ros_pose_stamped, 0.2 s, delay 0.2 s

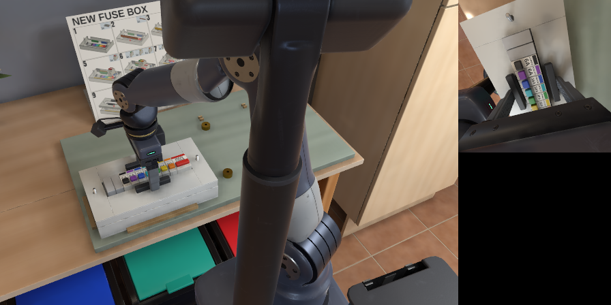R 393 205 93, 0 0 -100, 100 9 0, 86. Camera -290 292 806, 66 -28 -70, -36 -93 3
pose: {position: {x: 0.3926, y: 0.2051, z: 0.0935}, orientation: {x: -0.674, y: -0.739, z: -0.001, w: 0.002}}
gripper: {position: 0.0856}

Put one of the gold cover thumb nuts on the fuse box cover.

pose: {position: {x: 0.3927, y: 0.2043, z: 0.0929}, orientation: {x: -0.674, y: -0.739, z: -0.001, w: 0.001}}
gripper: {position: 0.1006}
